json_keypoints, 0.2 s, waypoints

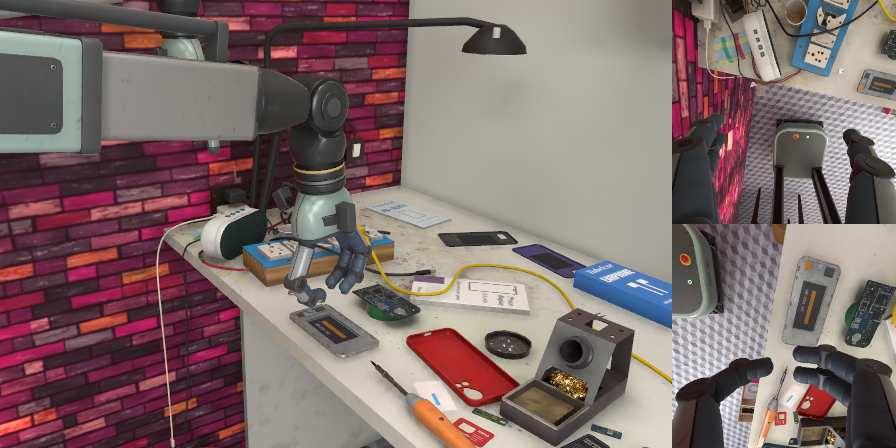R 631 -165 90, 11 0 -99, 99 10 11, 18, tips 0 -19 129, 12 16 130, -12 16 130. L 635 173 239, 0 0 -100, 0 -100 0, 126, tips 0 75 145, 12 -74 147, -12 -74 147. Camera 148 -692 440, 64 69 -34, 73 -68 1
{"right": {"points": [617.4, -164.6, 208.8, 611.7, -166.9, 87.5, 649.7, -162.9, 91.7], "thumb": [0.0, -19.1, 129.3], "index": [11.5, 16.4, 130.4], "middle": [-11.5, 16.4, 130.4]}, "left": {"points": [635.1, 173.2, 359.1, 635.1, 100.3, 239.1, 635.1, 246.4, 239.2], "thumb": [0.0, 75.2, 145.4], "index": [11.5, -74.1, 146.5], "middle": [-11.5, -74.1, 146.5]}}

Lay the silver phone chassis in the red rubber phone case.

{"right": {"points": [630.6, -126.1, 172.9, 626.4, -126.2, 51.5, 664.6, -129.7, 56.3], "thumb": [0.0, -18.3, 129.5], "index": [11.5, 17.4, 130.3], "middle": [-11.5, 17.4, 130.3]}, "left": {"points": [635.1, 173.0, 359.2, 635.1, 100.1, 239.1, 635.1, 246.2, 239.2]}}
